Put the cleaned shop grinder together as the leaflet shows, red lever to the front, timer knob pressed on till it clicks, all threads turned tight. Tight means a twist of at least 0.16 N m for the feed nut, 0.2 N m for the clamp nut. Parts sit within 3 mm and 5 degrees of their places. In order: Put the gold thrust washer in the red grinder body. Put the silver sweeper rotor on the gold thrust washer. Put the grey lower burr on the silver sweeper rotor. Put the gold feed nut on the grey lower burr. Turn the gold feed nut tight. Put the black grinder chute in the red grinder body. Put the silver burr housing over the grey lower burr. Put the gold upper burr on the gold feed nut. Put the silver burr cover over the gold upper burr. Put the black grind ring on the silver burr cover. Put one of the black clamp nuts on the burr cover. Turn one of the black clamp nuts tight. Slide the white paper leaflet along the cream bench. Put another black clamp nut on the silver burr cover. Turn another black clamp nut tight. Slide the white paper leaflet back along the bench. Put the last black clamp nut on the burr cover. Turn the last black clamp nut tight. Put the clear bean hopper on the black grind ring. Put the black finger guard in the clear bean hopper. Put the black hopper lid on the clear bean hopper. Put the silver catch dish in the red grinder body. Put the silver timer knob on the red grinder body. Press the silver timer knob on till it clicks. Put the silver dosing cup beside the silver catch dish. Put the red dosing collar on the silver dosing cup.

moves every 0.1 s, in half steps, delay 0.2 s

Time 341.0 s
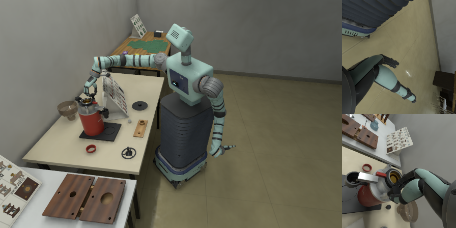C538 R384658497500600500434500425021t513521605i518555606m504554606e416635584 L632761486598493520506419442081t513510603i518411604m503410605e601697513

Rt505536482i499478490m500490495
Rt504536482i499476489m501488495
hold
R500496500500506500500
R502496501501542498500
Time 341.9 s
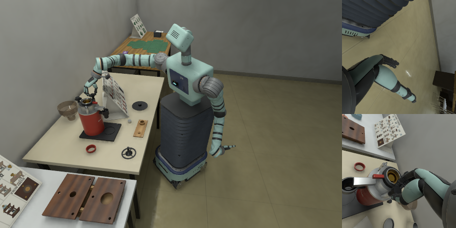C538 R385658497501600500410501457017t506525603i519552604m505556605e416630578 L632761486598493520506419442081t513510603i518411604m503410605e601697513

R500494506500592500500
R501494509501558503500t523534482m499483493
R504492512502522501500
Rt528534483i500485493
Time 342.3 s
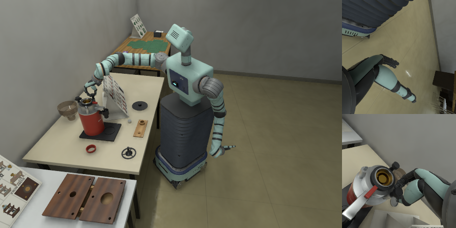C538 R384658495500600500403500523014t496526601i517549603m505556605e417623565 L632761486598493520506419442081t513510603i518411604m503410605e601697513

Rt519531487i500484492m498486495
Rt514523493i500488495m499490497
Rt504509498i500496498m500496499
Rt499500500i500501500m501500500
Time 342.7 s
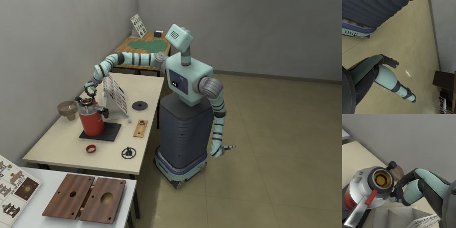C538 R384658495500600500404500527014t497526601i516549604m504557605e417622564 L632761486598493520506419442081t513510603i518411604m503410605e602696513

Rt500499500m501501500
Rt500498500i499502500m500501500
Rt500498500i499502500m500501500
Rt503493500i499506500m500505499
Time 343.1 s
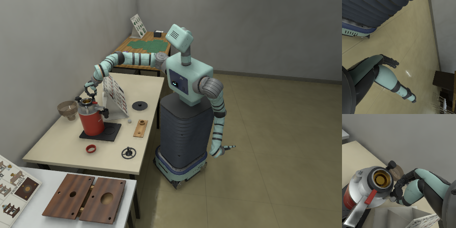C538 R384658496500600500404500528018t496525602i518551604m506559606e417622564 L632761486598493520506419442081t513510603i518411604m503410605e602696513

R504498506t509488502i499512500m499510499
Rt512488503i499516500m499510500
Rt511492502i500513500m498506500
Rt508496501i501504500m499500500
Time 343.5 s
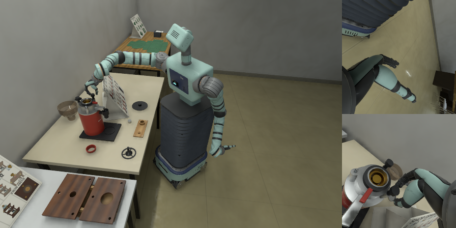C538 R384658498500600500404500528039t504515603i517564605m505567605e417622565 L632761486598493520506418442081t513510603i518411604m503410605e601697513

hold
hold
Rt501500500
Rt501500500m499500500
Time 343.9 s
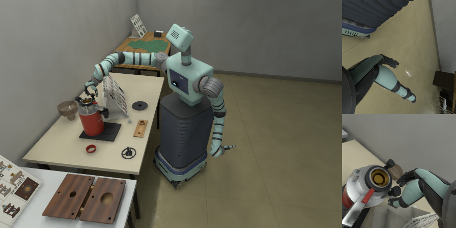C538 R384658497500600500404500528045t511511604i518568605m504568605e417622564 L632761486598493520506419442081t513510603i518411604m503410605e601697513

R502496501
R502492501
R501468503
R500448511498498499500
R497460549498488490500
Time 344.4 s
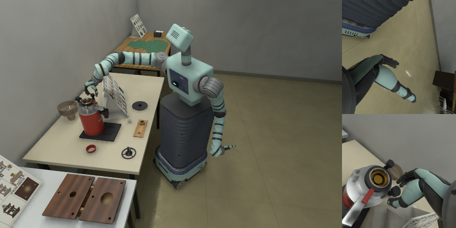C538 R384655497500600500404500528045t512511604i518568605m503568605e417620564 L632761486598493520506419442081t513510603i518411604m503410605e601697513

R491482589495478481500
R485496609495474476500
R484502612497474475500e508520605
R484504610497474475500
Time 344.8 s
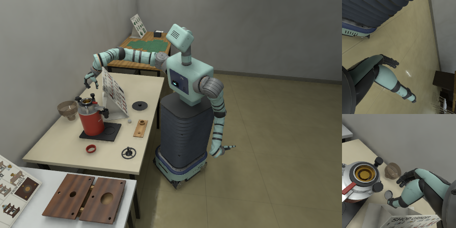C538 R382650513512599498402512515044t512511604i518568605m503568605e417620582 L632761486598493520506419442081t513510603i518411604m503410605e601697513

R485504609499474476500
R486504607502472475500
R487504605502472475500
R487504605504474476500
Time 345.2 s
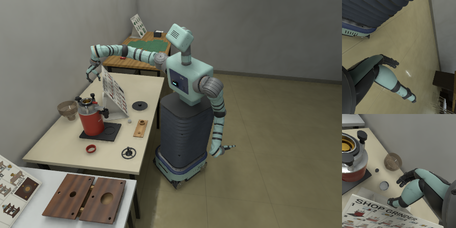C538 R379652538531595502405531494044t512511604i518568605m503568605e421621603 L632761486598493520506419442081t513510603i518411604m503410605e601697512

R488504601506476476500
R491502585506480481500
R494500560504484486500
R498498532503490493500
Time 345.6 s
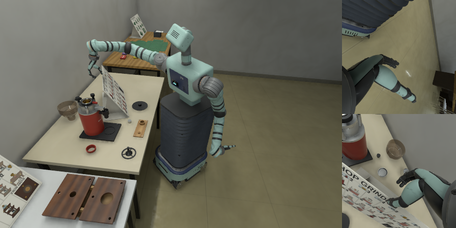C538 R376653560546588511415547478045t512511604i518568605m503568605e426620612 L632761486598493520506418442081t513510603i518411604m503410605e601697512

hold
hold
hold
hold
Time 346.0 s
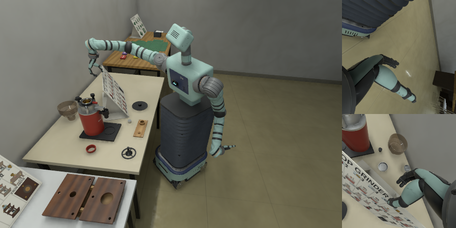C538 R376653564548586514417550475045t512511604i518568605m503568605e426620613 L632761486598493520506419442081t513510603i518411604m503410605e601697512

R512510503
R520524504
R522530505
R522530505
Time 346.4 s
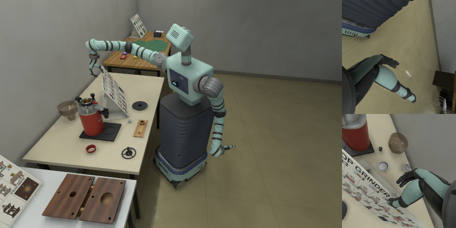C538 R378657564548586514417550475045t512511604i518568605m503568605e427620615 L632761486598493520506418442081t513510603i518411604m503410605e601697512

R522528505
R518524503
R512512503
hold
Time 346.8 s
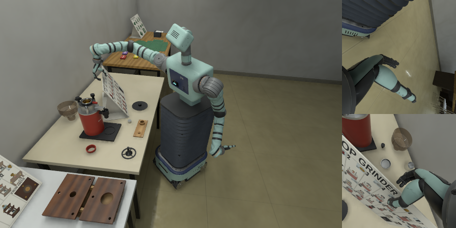C538 R382664565548586514417550475045t512511604i518568605m503568605e430620619 L632761486598493520506418442081t513510603i518411604m503410605e601697512

hold
hold
Rt500505500i500495500m500495500
hold
Rt500505500m500495500
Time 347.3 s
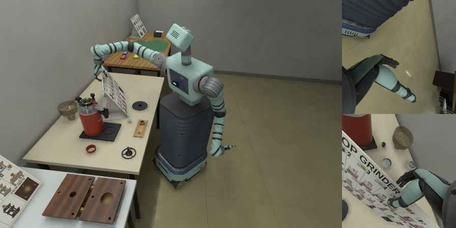C538 R382664566548586514417550475043t512511604i518567605m503567605e430620620 L632761486598493520506418442081t513510603i518411604m503410605e601697512

Rt500504500i500496500m500495500
Rt500504500i500496500m500495500
Rt500504500m500495500
Rt500504500i500496500m500495500
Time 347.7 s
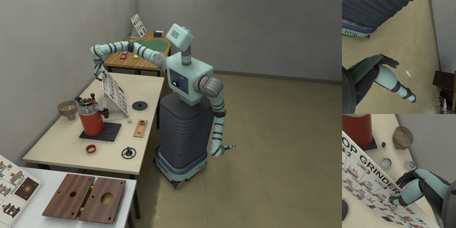C538 R382664566548586514417550475031t513517604i518561605m503560605e430620620 L632761486598493520506418442081t513510603i518411604m503410605e601697512

Rt500504500i500496500m500495500
Rt500504500m500495500
Rt500504500i500497500m500495500
Rt500504500i500497500m500495500
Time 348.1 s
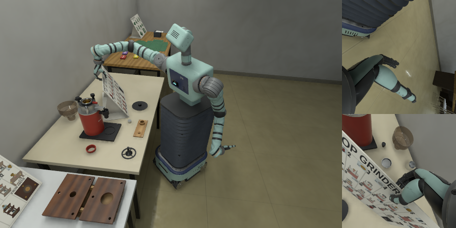C538 R382664566548586514417550475022t513521604i518557605m503554605e430620620 L632761486598493520506418442081t513510603i518411604m503410605e601697512

Rt500504500i500497500m500495500
Rt500504500i500497500m500495500
Rt500504500i500497500m500495500
Rt500504500i500497500m500495500
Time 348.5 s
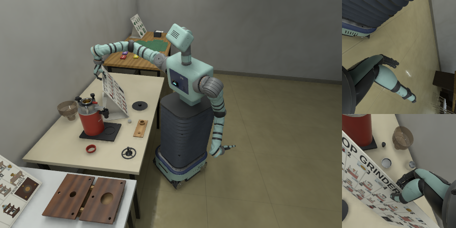C538 R382664566548586514417550475013t513526604i518554605m503548605e430620620 L632761486598493520506418442081t513510603i518411604m503410605e601697512

Rt500504500i500497500m500495500
Rt500504500i500496500
Rt500504500m500499500
Rt499500500i500496500
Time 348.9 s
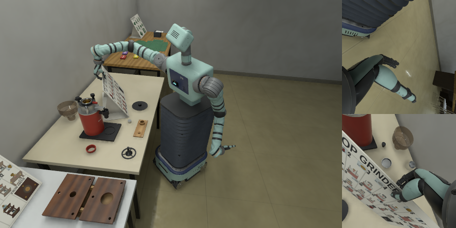C538 R382664566548586514417550475004t513530605i518550605m503544606e430620620 L632761486598493520506418442081t513510603i518411604m503410605e601697512

Ri500496500
Ri500496500
Ri500496500
Rt500502499i500498500m500498499
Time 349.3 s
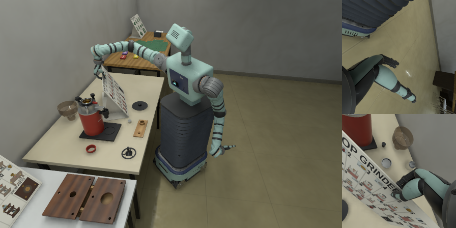C538 R382664566548586514417550475003t512530605i518546605m503544606e430620620 L632761486598493520506418442081t513510603i518411604m503410605e601697512

Rt501510497i500497498m501496498
Rt502517494i499492496m501493497
Rt503521492i499489495m501492496
Rt502519492i499490495
Rm500492495
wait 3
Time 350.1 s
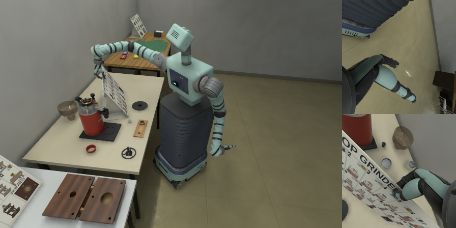C538 R382664566548586514417550475000t512533604i517543604m503543605e430620620 L632761486598493520506418442081t513510603i518411604m503410605e601697512

hold
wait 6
R501496509
R498496530500502500500
R497496544500504500500
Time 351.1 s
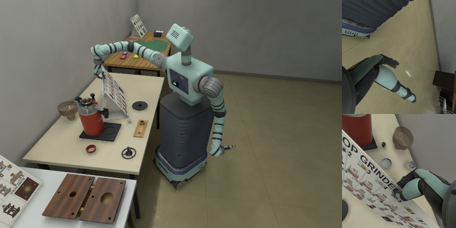C538 R382664566548586514417550475000t512533604i517543604m502543605e431619620 L632761486598493520506419442081t513510603i518411604m503410605e601697512

R496496550
R496496552501502503500
R494496550
R494496550500502500500
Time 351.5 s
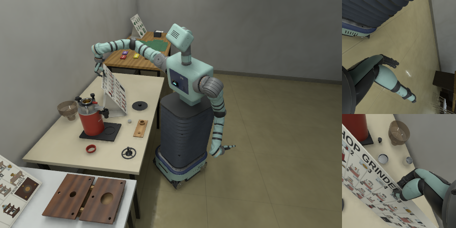C538 R380664577548587513417550477000t512533604i517543604m502543605e435615624 L632761486598493520506418442081t513510603i518411604m503410605e601697512

R494496552
R496496552502502501500
R496496550502502501500t501518493m502492496
R496496552500502500500
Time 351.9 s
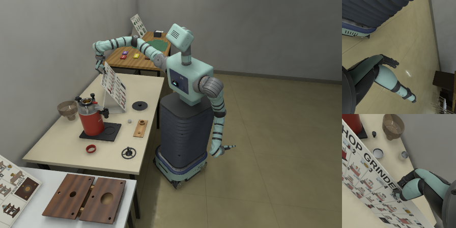C538 R378664588548587512416550478000t513533604i517544604m502543605e439610627 L632761486598493520506418442081t513510603i518411604m503410605e601697512

R496496552500502500500
R494496552502504501500
R494496552
R495496548
